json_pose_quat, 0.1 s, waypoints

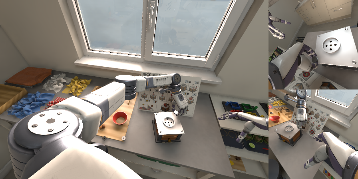R 633 -102 223, -34 26 -90, 61 79 0, 96, tips 15 -12 123, 21 106 124, 4 106 125, -13 107 122, -28 104 102. L 620 152 130, 0 0 -100, 25 97 0, 21, tips 15 -27 124, 24 -63 126, 6 -63 125, -10 -41 61, -22 -40 55. Base. Camera 111 55 753, 53 49 -69, 68 -74 0
{"right": {"position": [0.633, -0.102, 0.223], "rotation": [0.211, -0.315, -0.923, -0.071], "gripper": 0.096, "thumb": [0.015, -0.012, 0.123], "index": [0.021, 0.106, 0.124], "middle": [0.004, 0.106, 0.125], "ring": [-0.013, 0.107, 0.122], "little": [-0.028, 0.104, 0.102]}, "left": {"position": [0.620, 0.152, 0.130], "rotation": [0.001, 0.124, 0.992, 0.000], "gripper": 0.021, "thumb": [0.015, -0.027, 0.124], "index": [0.024, -0.063, 0.126], "middle": [0.006, -0.063, 0.125], "ring": [-0.010, -0.041, 0.061], "little": [-0.022, -0.040, 0.055]}, "base": [0.000, 0.000, 0.000]}

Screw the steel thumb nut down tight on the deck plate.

{"right": {"position": [0.632, -0.102, 0.223], "rotation": [0.209, -0.317, -0.922, -0.072]}, "left": {"position": [0.619, 0.153, 0.130], "rotation": [0.002, -0.136, 0.991, 0.001], "gripper": 0.031, "thumb": [0.015, -0.023, 0.124], "index": [0.024, -0.068, 0.126], "middle": [0.006, -0.068, 0.125], "ring": [-0.010, -0.041, 0.060], "little": [-0.021, -0.040, 0.055]}}
